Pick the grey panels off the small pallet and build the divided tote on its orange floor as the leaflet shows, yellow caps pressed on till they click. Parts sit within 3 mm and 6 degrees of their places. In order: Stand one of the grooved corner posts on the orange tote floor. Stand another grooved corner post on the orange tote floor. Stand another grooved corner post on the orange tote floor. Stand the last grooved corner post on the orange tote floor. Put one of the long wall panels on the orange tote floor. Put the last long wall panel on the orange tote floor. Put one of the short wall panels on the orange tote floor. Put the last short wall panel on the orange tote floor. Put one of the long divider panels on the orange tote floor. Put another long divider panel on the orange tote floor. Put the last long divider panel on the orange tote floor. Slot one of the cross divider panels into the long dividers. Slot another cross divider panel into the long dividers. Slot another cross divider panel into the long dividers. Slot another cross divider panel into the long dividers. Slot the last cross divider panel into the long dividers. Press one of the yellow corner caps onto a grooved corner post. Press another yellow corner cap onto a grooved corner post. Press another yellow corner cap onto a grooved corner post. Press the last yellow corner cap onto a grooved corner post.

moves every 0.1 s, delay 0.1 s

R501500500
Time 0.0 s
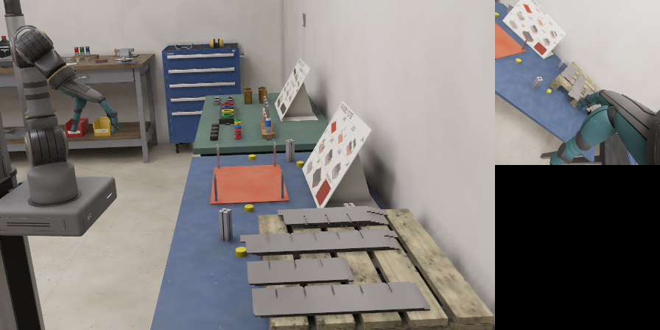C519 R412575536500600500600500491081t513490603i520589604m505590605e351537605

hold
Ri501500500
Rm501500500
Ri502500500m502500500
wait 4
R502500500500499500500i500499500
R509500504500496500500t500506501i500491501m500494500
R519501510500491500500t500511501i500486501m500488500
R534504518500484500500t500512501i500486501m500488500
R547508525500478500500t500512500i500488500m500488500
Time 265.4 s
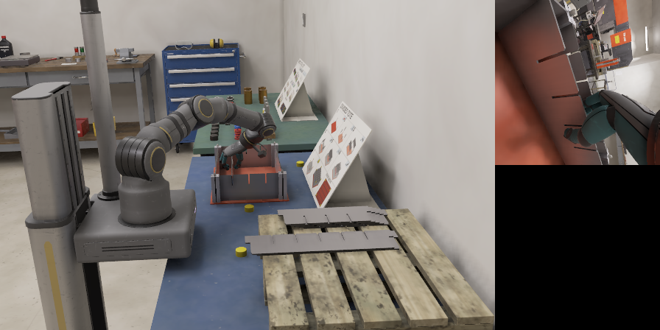C519 R481651685491589545401494492018t513524604i520555605m506554605e462585614

R500459499
R500449499
R500443499
R500443499
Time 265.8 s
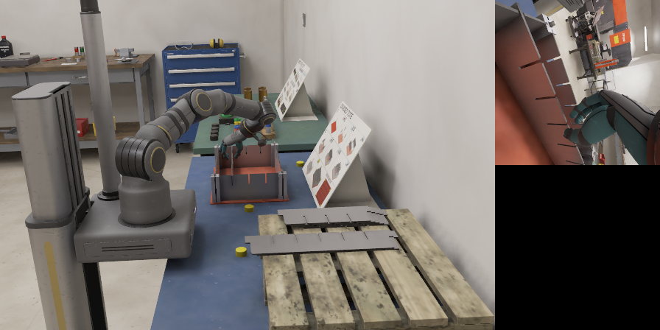C519 R481639685491589545401494492018t513524604i520555605m506554605e461580612

R500447499
R500457499
R500469499
R500482498
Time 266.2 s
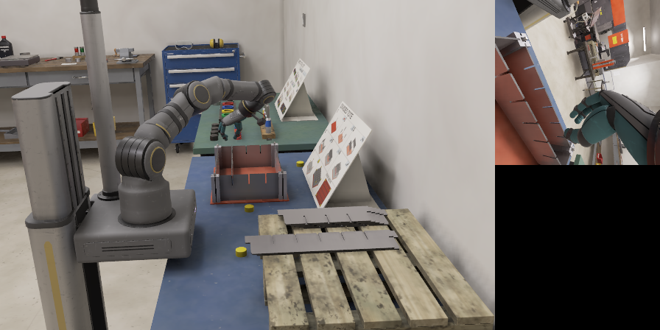C519 R481622685491589545401494492018t513524604i520555605m506554605e460574610

hold
hold
hold
hold
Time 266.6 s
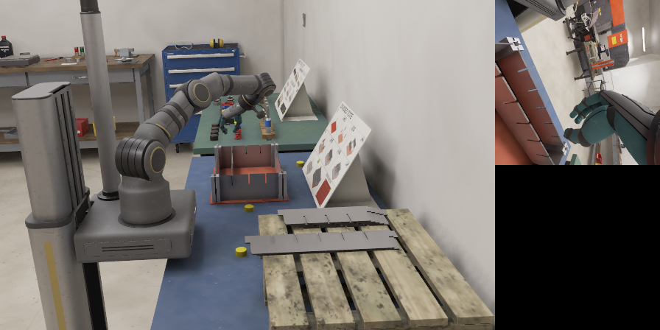C519 R481618685491589545401494492018t513524604i520555605m506554605e460573609

R500499499 B498498500
B492491500
B483481500
B474471500
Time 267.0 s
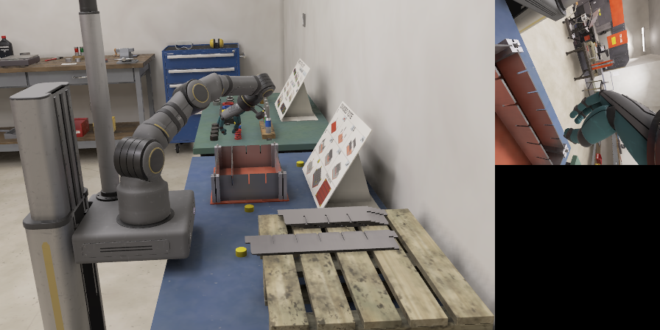C519 R480618683491589545401494492018t513524604i520555605m506554605e459573608

B467463500
B461457500
B458454500
B456452499
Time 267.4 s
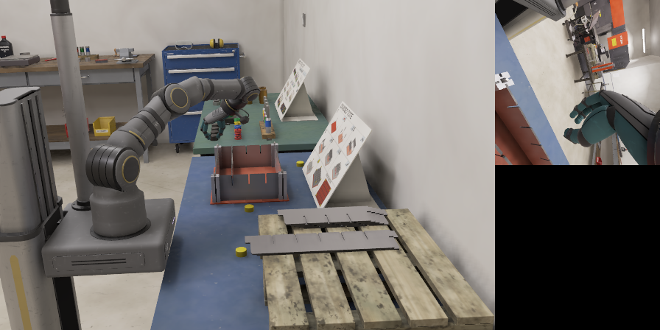C519 R466618665491589545401494491018t513524604i520555605m506554605e447573593

B457452499
B460455500
B465461500
B472469500
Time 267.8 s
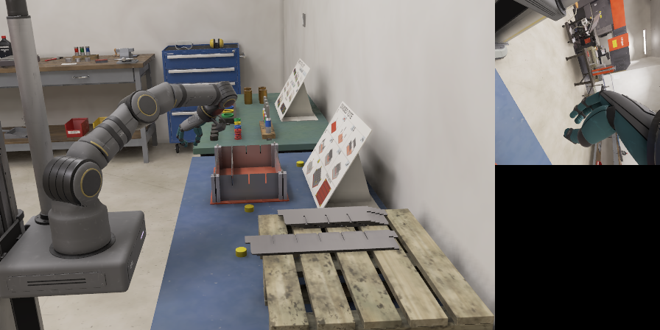C519 R449617645491589545401494492018t513524604i520555605m506554605e431573572

B480478500
B489488500
B495492500
B495485500
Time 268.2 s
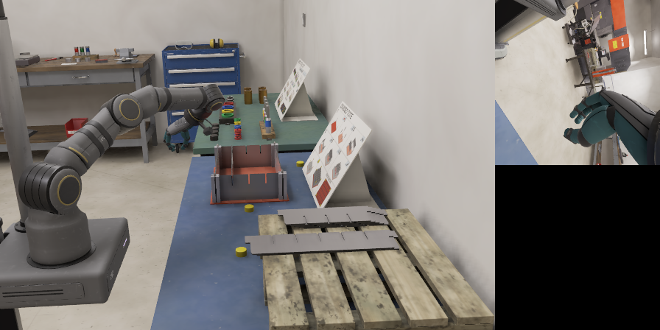C519 R443617636491589545401494492018t513524604i520555605m506554605e422573561

B491471500
B486458500
B483449501
B482446501
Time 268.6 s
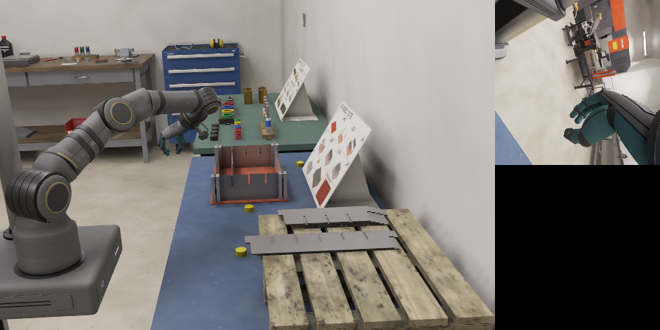C519 R439617623491589545401494492018t513524604i520555605m506554605e419573550

B483449500
R501500500 B486457500
B490469500
B495484500
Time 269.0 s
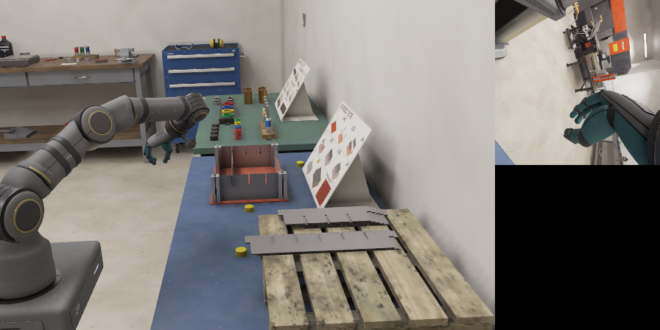C519 R433617602491589545401494491018t513524604i520555605m506554605e413573529

hold
hold
hold
hold
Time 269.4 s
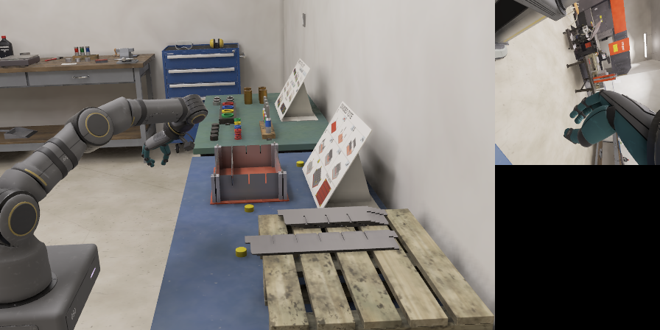C519 R433618601491589545401494492018t513524604i520555605m506554605e412573525

R506499495503502496500
R514500491507504492500
R525502484512508485500
R534503477517510479500
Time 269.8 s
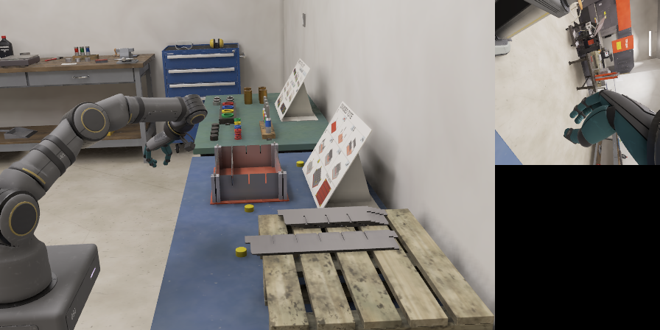C519 R436618599496587549400499494018t513524604i520555605m506554605e411570524

R543506470521514473500
R550509463524516468500
R554513456523518464500
R555516450520518462500
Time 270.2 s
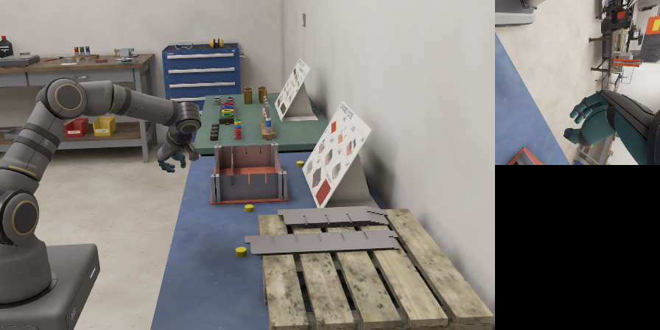C519 R453620590534565568407532516018t513524604i520555605m506554605e402552513

R553517445513519462500
R550517441505519463500
R545515437496520465500
R540513434488521467500e489487482
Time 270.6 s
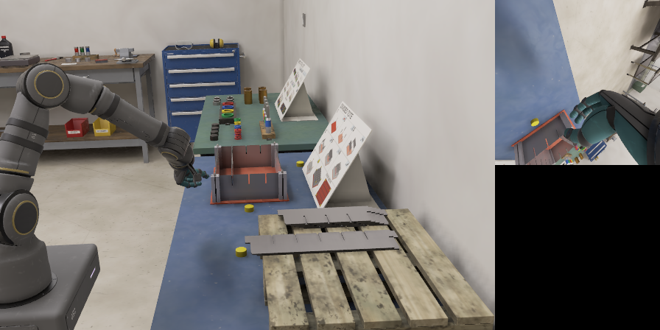C519 R471624572569535563433563538018t513524604i520555605m506554605e399544503

R535511431480522470500e486490486
R531509430475523472500e483494494
R527509428470523474500
R523509428468524476500
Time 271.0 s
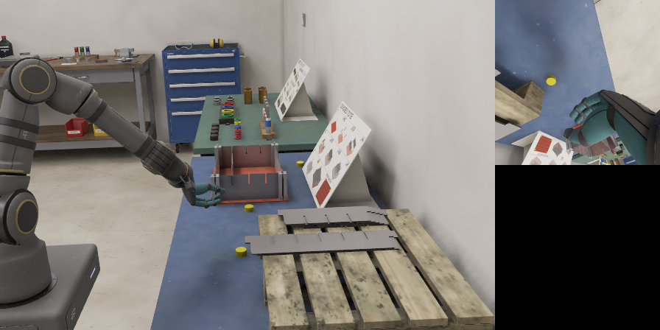C519 R481626552589522540463586534018t512524604i520555605m506554605e395542500

R519506433470523478500
R516499442474520479500
R513495457481515482500
R510494470487511486500
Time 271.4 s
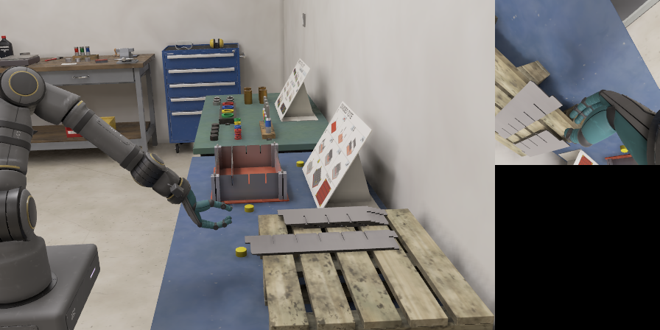C519 R488629528599507511492600506018t512524604i520555605m506554605e381552517

R507496483
R504498492497504496500
R502499497
hold
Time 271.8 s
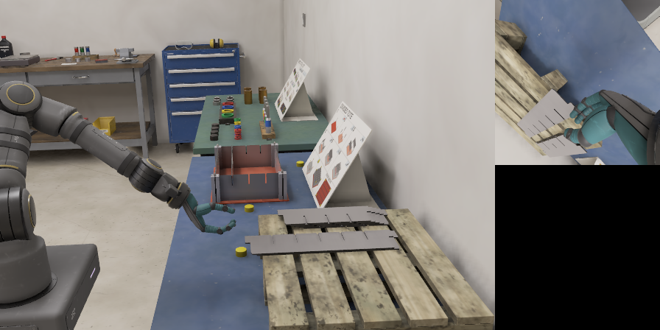C519 R489628523600501505499600500018t512524604i520555605m506554605e377558522

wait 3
R501500499
R501501499
hold
hold
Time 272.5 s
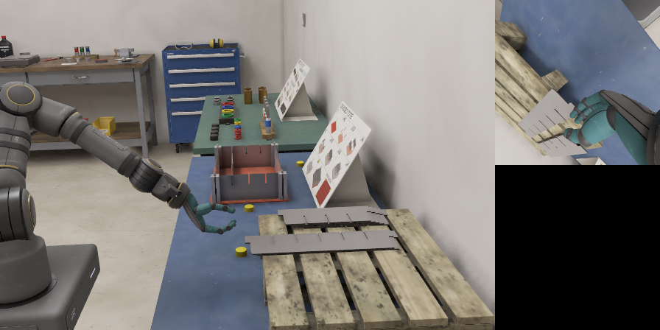C519 R489628523600500504500600500018t512524604i520555605m506554605e377558522

hold
R502509499
R503519500
R504531500
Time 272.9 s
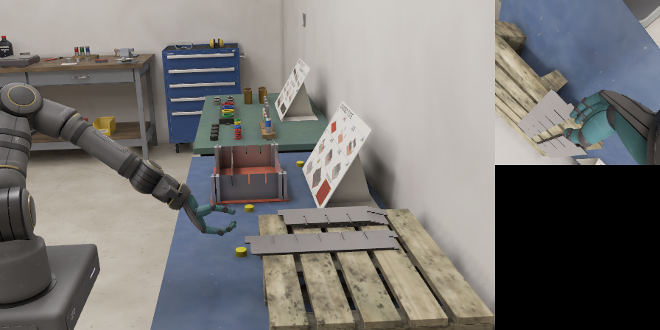C519 R489629523600500504500600500018t512524604i520555605m506554605e377559523

R506537499500500500500
R509535499
R513527499
R515516499
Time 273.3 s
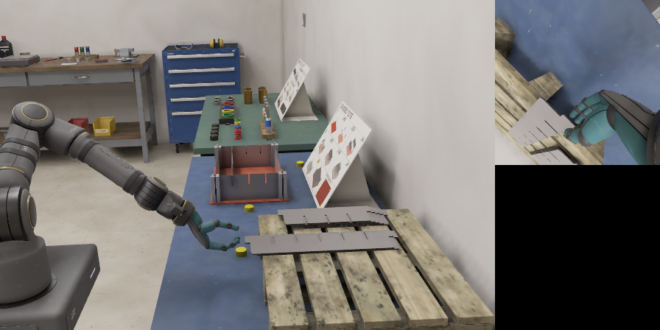C519 R492640524600500504500600500018t512524604i520555605m506554605e378571531

R516508500
R512503499
hold
hold
